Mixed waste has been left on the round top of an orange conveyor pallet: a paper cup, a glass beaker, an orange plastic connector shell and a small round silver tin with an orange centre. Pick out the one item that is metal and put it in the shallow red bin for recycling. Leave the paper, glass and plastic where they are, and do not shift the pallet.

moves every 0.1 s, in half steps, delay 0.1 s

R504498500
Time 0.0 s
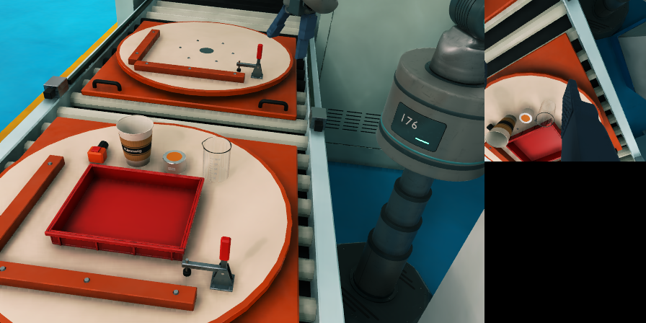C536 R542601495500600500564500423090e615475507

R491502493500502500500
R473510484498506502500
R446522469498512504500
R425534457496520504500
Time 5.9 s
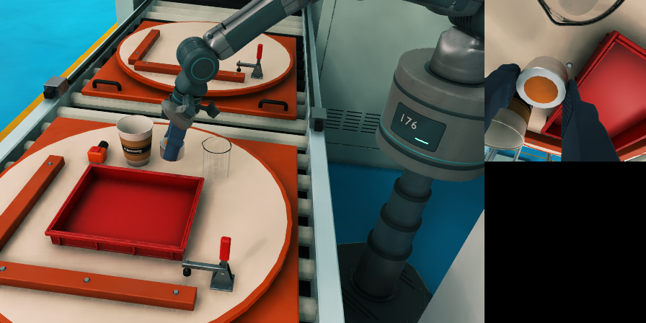C536 R468651445472596495519500402059e564543480

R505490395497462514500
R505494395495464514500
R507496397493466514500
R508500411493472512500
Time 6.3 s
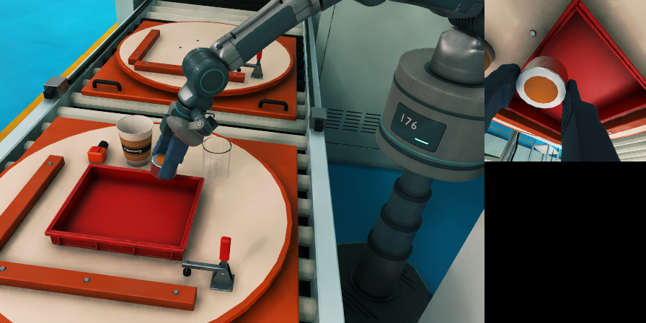C536 R468651427466593486540501409059e567545472

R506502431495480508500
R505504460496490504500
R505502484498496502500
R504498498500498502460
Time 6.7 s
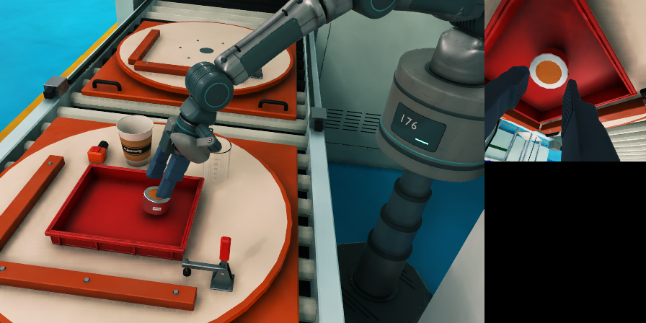C536 R468652417464591480549500413049e568549469

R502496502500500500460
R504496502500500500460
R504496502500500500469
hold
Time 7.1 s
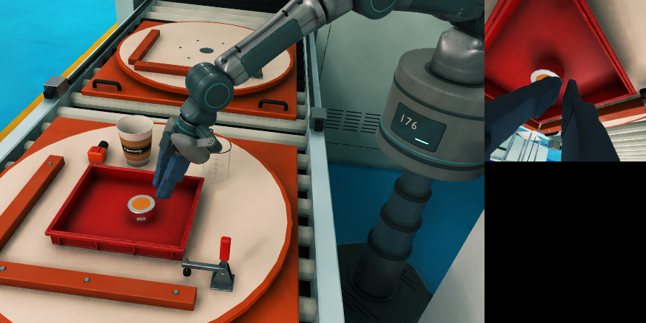C536 R468652417464591480549501413000e568549469

R504496502500500500540
R506480502500500500540
R508460503500500500540
R518434507500500500540
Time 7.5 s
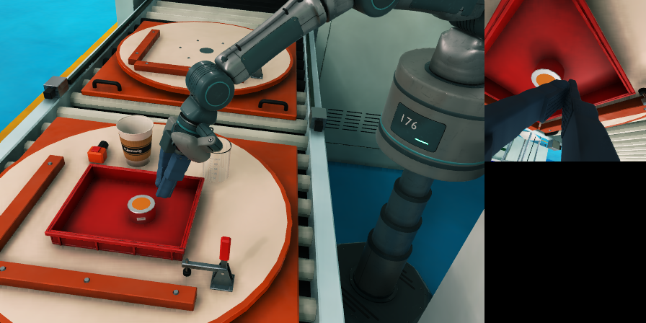C536 R469648417464591480549500413012e568545469

R531420516500500500540
R546418523500500500540
R556432528500500500539
R554454527
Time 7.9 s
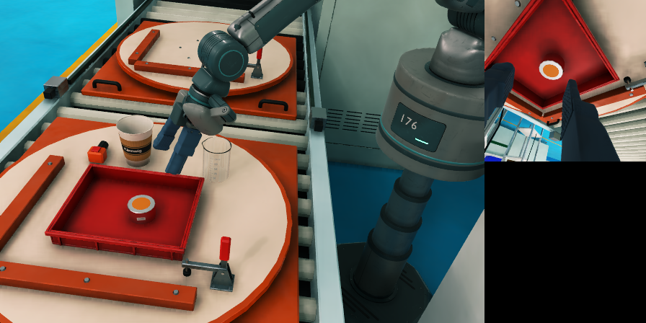C536 R478632422464591480549500413090e574526472

R541470521
R525484512
hold
hold
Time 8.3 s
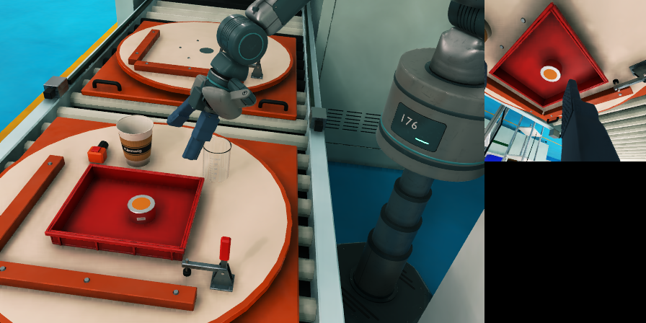C536 R482630424464591480549500413090e577519473

R504498500
hold
hold
hold
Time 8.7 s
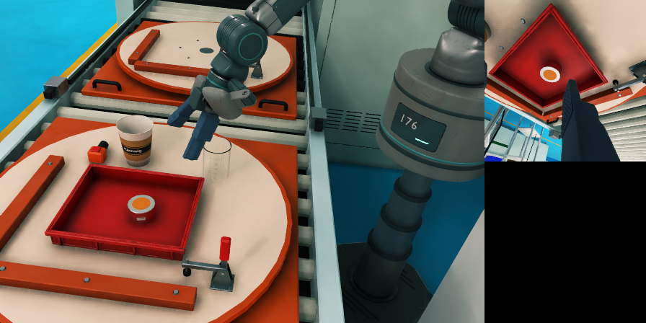C536 R482630424464591480549500413090e577519473

hold
hold
hold
hold
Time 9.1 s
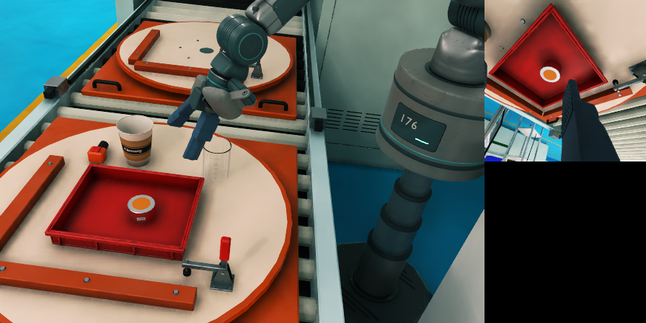C536 R482630424464591480549500413090e577519473

hold
hold
hold
hold
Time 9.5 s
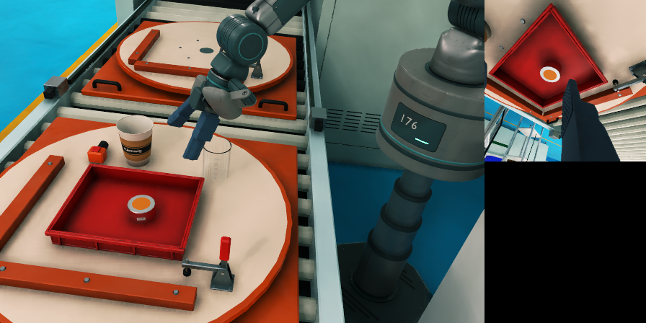C536 R482630424464591480549500413090e577519473

done
